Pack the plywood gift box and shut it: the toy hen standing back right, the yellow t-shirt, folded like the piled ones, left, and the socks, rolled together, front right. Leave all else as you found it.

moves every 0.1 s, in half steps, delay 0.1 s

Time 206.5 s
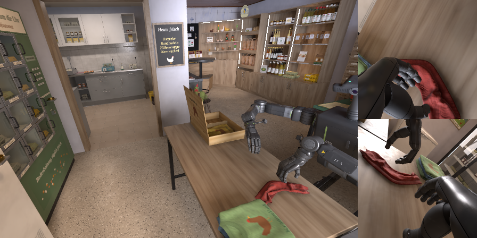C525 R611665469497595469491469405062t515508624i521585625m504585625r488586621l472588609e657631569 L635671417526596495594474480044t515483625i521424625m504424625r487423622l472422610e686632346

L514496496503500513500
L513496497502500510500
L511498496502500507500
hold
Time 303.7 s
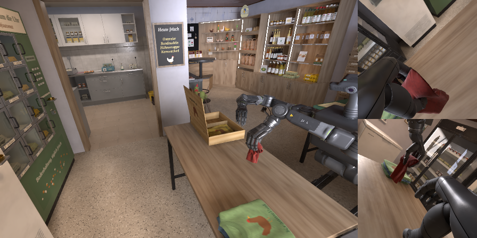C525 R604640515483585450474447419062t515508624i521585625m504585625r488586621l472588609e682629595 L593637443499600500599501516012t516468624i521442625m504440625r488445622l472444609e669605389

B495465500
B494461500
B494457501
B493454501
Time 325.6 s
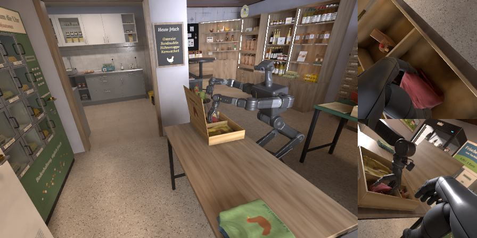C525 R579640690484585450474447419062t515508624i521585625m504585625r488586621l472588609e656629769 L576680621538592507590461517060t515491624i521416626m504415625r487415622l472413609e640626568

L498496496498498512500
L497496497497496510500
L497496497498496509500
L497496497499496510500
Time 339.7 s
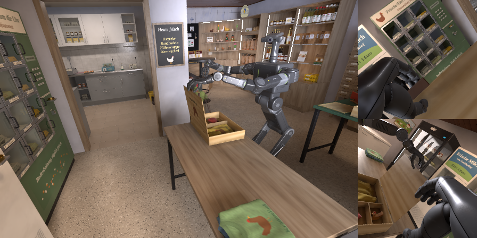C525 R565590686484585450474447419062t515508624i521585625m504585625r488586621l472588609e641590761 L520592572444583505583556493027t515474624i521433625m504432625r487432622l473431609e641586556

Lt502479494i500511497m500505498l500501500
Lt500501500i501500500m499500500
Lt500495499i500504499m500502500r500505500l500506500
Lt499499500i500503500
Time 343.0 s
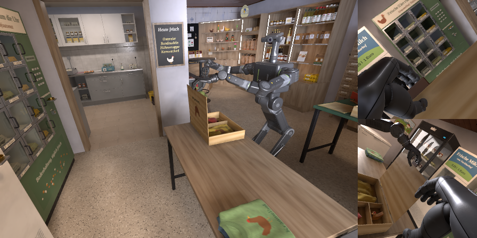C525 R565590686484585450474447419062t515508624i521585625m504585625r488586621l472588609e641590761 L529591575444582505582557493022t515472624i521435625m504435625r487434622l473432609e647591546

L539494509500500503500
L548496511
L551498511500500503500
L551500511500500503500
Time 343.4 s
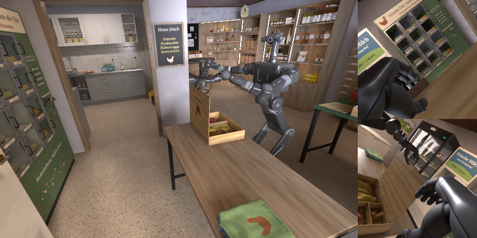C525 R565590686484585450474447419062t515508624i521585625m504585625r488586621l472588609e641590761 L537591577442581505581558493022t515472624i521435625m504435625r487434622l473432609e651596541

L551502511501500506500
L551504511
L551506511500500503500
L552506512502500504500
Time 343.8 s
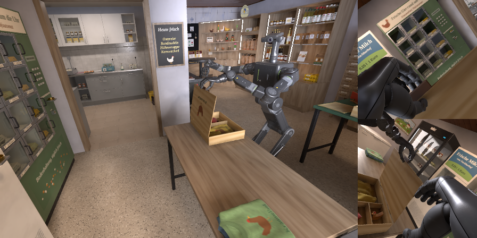C525 R565590686484585450474447419062t515508624i521585625m504585625r488586621l472588609e641590761 L547592579440580505579560493022t515472624i521435625m504435625r487434622l473432609e656601537

L551508511
L551510511500502503500e527520481
L551510511499502504500e527518481
L549512510501500506500e527522483
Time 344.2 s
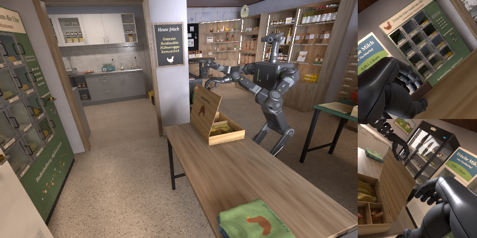C525 R565590686484585450474447419062t515508624i521585625m504585625r488586621l472588609e641590761 L556594582437578505577563493022t515472624i521435625m504435625r487434622l473432609e661606533

L549516513502500504500
L548516511501500506500
L548518511501500506500
L548520509501500506500t500499501
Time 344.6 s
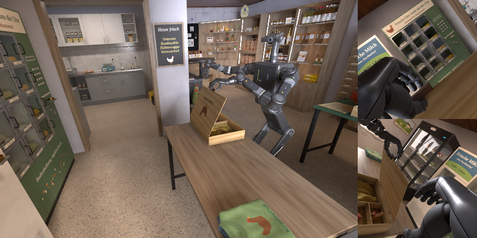C525 R565590686484585450474447419062t515508624i521585625m504585625r488586621l472588609e641590761 L565597585434575505575566493022t515473624i521435625m504435625r487434622l473432609e667612531

L546520510501500506500
L546522510501500506500
L545522509501500506500t500498500
L545524509501500506500
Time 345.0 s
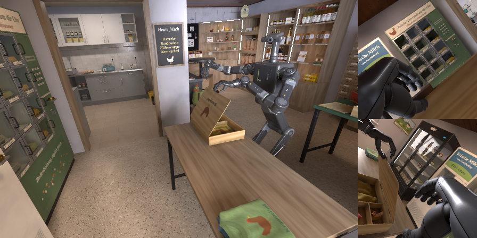C525 R565590686484585450474447419062t515508624i521585625m504585625r488586621l472588609e641590761 L574602587432573506572569494022t515473625i521435625m504435625r487434622l473432609e673618530

L542526509501500506500t500498499
L542528509501500506500
L542530509501502506500e538526495
L542530509501502506500t500498499e538524495
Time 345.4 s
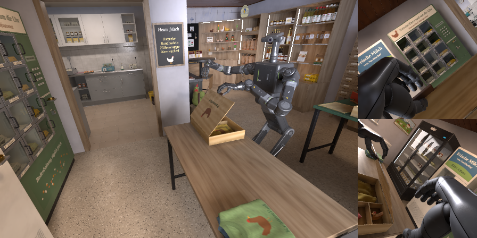C525 R565590686484585450474447419062t515508624i521585625m504585625r488586621l472588609e641590761 L582607589429570506569572494022t515472625i521435625m504435625r487434622l473432609e681624529

L540532508501500506500e540528499
L538532508502500507500e540532505
L538536508502500507500e543532508
L536536507501500506500
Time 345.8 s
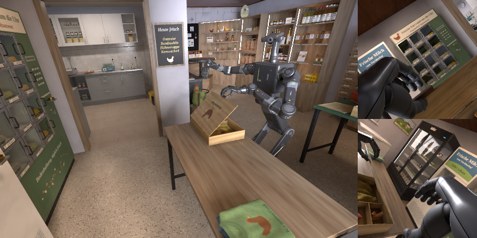C525 R565590686484585450474447419062t515508624i521585625m504585625r488586621l472588609e641590761 L589614591426566507566575494021t515471624i521435625m504435625r487434622l473432609e689630530

L533536507501500506500
L533538507501500508500
L532540506501500508500
L532540506499500507500t500499500
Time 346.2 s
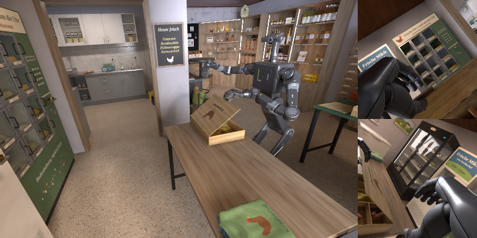C525 R565590686484585450474447419062t515508624i521585625m504585625r488586621l472588609e641590761 L596622593422563507562578494021t515472624i521435625m504435625r487434622l473432609e699636532

L529540506501500506500
L529542506502500507500
L526542503502500507500
L526542503501500508500e551520520
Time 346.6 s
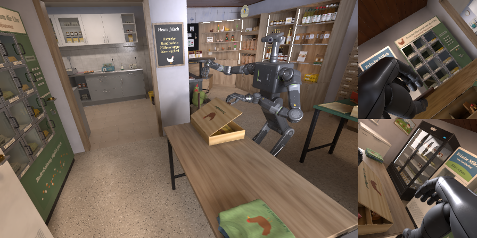C525 R565590686484585450474447419062t515508624i521585625m504585625r488586621l472588609e641590761 L601630594420559507559581495022t515472624i521435625m504435625r487434622l473432609e710642536

L523544504501500508500
L523546504502500507500
L522546502501500506500
L519544503501500506500
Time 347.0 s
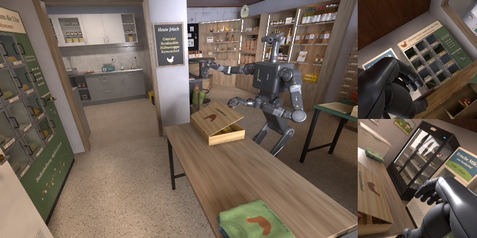C525 R565590686484585450474447419062t515508624i521585625m504585625r488586621l472588609e641590761 L606640595417555507555584495022t515472624i521435625m504435625r487434622l473432609e720646542

L516536503501500506500t500497499
L512528502
L506516499500500503500
hold
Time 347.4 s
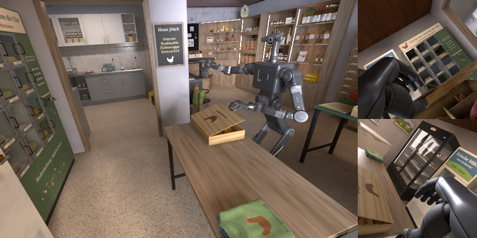C525 R565590687484585450474447419062t515508624i521585625m504585625r488586621l472588609e641590761 L608646596415552508552585495021t515472624i521435625m504435625r487434622l473432609e726649547

Lt501498500
L501498498
hold
L501502498t500498500
L504510498
L506518499502500501500e512504510
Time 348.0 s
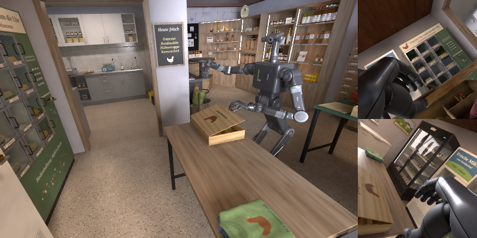C525 R565590686484585450474447419062t515508624i521585625m504585625r488586621l472588609e641590761 L608646596415552507552585495022t515472625i521435625m504435625r487434622l473432609e727649548

L506522499
L506526499500500503500
L507528498500498503500
L507530498502498504500
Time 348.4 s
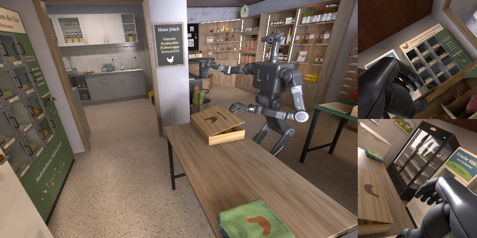C525 R565590687484585450474447419062t515508624i521585625m504585625r488586621l472588609e641590761 L609651596414551508551586496022t515472625i521435625m504435625r487434622l473432609e731650552

L506528499502500504500
L504530498
L504530498499500504500
L504530498
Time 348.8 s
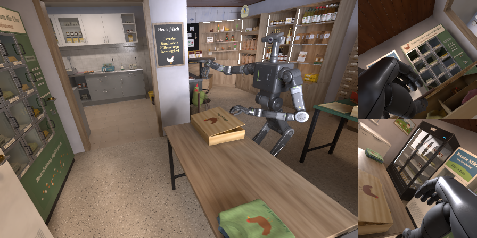C525 R565590687484585450474447419062t515508624i521585625m504585625r488586621l472588609e641590761 L610657596413549508549587496022t515472625i521435625m504435625r487434622l473432609e732651553

L503528500500500503500e495498496
L501524498502500504500t499498499e493500496
L501520498
L501514498
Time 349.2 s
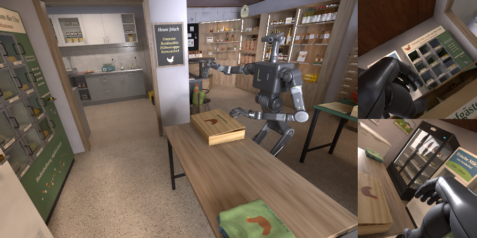C525 R565590686484585450474447419062t515508624i521585625m504585625r488586621l472588609e641590761 L611662597412546507546589496021t515471624i521435625m504435625r487434622l473432609e730650551

hold
hold
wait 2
Lt500499500
L500500497
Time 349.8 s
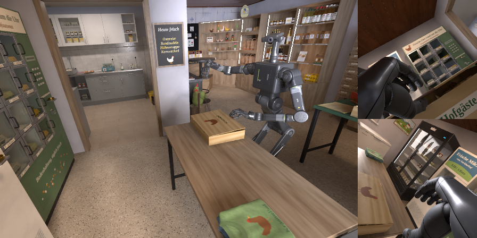C525 R565590687484585450474447419062t515508624i521585625m504585625r488586621l472588609e641590761 L611664597412546507546589497022t515472624i521435625m504435625r487434622l473432609e730650551

hold
hold
L500498497
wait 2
L500500497
L500504497499502502500t499497500
L500508497
L500508497500500503500
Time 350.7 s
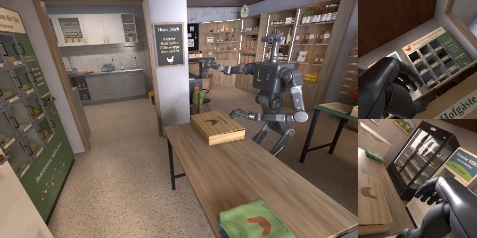C525 R565590687484585450474447419062t515508624i521585625m504585625r488586621l472588609e641590761 L611665596411546508545589496022t515472625i521435625m504435625r487434622l473432609e729650550

L500508497500500503500t500498499
L501510498
L501510498
L501510498
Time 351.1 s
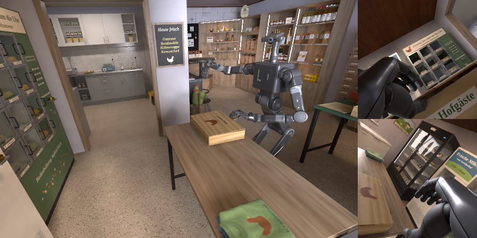C525 R565590686484585450474447419062t515508624i521585625m504585625r488586621l472588609e641590761 L611667596411544508544590496021t515471624i521435625m504435625r487434622l473432609e728650550

L501508498502500501500
L501508498
L500508497
L498508499
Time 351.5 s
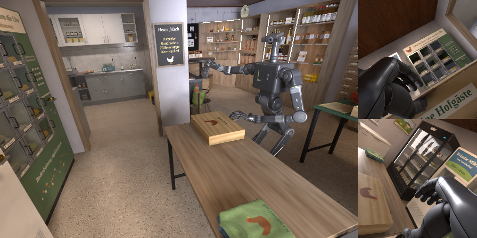C525 R565590686484585450474447419062t515508624i521585625m504585625r488586621l472588609e641590761 L611669596410544508543590496020t515471624i521435625m504435625r487434622l473432609e727650550

L500508500t500501500
L500506500
hold
hold
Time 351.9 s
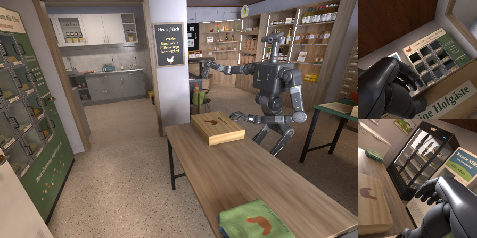C525 R565590687484585450474447419062t515508624i521585625m504585625r488586621l472588609e641590761 L610670597410544508544590496021t515471624i521435625m504435625r487434622l473432609e727650550

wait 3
L514500499t500506501i500494500m500494500r500494500l500494500
L527500499t500512501i500488500m500488500r500490500l500489500
L538498498t500516500i500484500m500485500r501489500l500484500
L541494495498500499500t500518500i500483500m500484500r501487500l500483499
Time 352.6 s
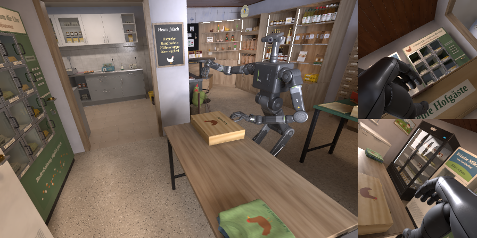C525 R565590687484585450474447419062t515508624i521585625m504585625r488586621l472588609e641590761 L615670597410544508544590496043t515482625i521424626m504424626r487425622l473421610e730649549

L543488489499500494500t500518500i500483500m500482500r500484500l500485498
L541476482499500492500t500518500i500485500m500481500r500483500l500486496
L532468480499500489500t501517499i500486500m500481500r500482499l500487494
L524464478499500489500t501513498i500489499m500487499r500483499e545482493
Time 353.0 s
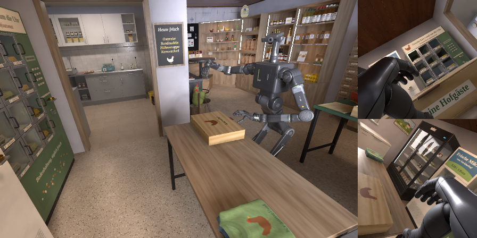C525 R565590686484585450474447419062t515508624i521585625m504585625r488586621l472588609e641590761 L623666594413549508548587495088t515505625i521403626m504401626r488405622l473402606e739645545

L515462476497500487500i500493499l499493496e540486499
L509460474499500486500i500495499e534486500
L503458474499500486500m500499500e524486496
L502456476499498486500t500501500e511482483
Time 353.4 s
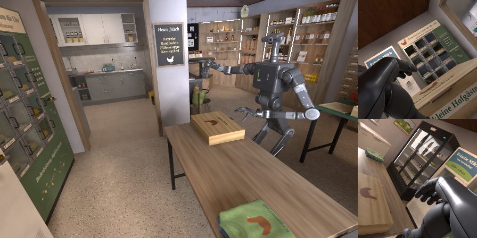C525 R565590687484585450474447419062t515508624i521585625m504585625r488586621l472588609e641590761 L625659590418557507556582495096t515512623i521396625m504394625r488393621l472398604e745642545

L502454476499500486500e492476460
L501454474498500483500e476466438
L498454475498500483500e465458429
L496454476498500483500e458452431
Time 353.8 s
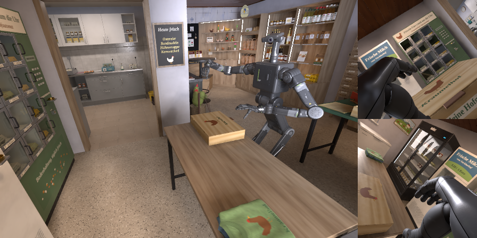C525 R565590687484585450474447419062t515508624i521585625m504585625r488586621l472588609e641590761 L626650585425565506565576494096t515513623i521396625m504394625r488393621l472398604e742636534

L495452478500500484500e456452434
L495450478500500484500e455452442
L494458482499500486500e462460455
L494468485498500490500e472470471
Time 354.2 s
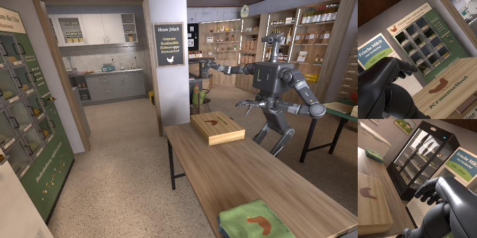C525 R565590686484585450474447419062t515508624i521585625m504585625r488586621l472588609e641590761 L625641581432573506573568493096t515513623i521396625m504394625r488393621l472398604e734626522

L496482492e484482484
hold
hold
hold
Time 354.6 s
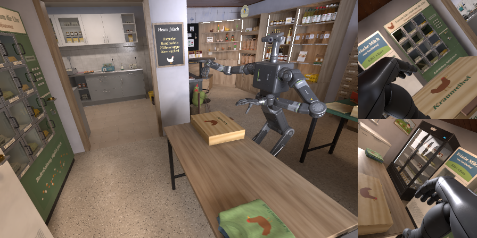C525 R565590686484585450474447419062t515508624i521585625m504585625r488586621l472588609e641590761 L625639580433574505574567493096t515513623i521396625m504394625r488393621l472398604e732624520

hold
hold
hold
hold
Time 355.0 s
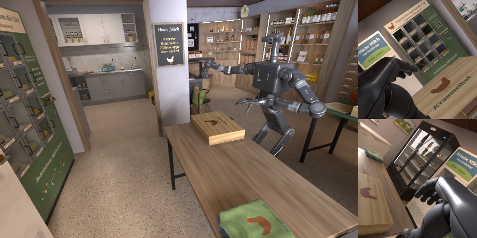C525 R565590686484585450474447419062t515508624i521585625m504585625r488586621l472588609e641590761 L625639580433574505574567493096t515513623i521396625m504394625r488393621l472398604e732624520

hold
hold
hold
hold
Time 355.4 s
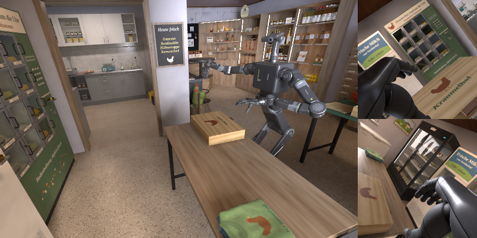C525 R565590686484585450474447419062t515508624i521585625m504585625r488586621l472588609e641590761 L625639580433574505574567493096t515513623i521396625m504394625r488393621l472398604e732624520

done
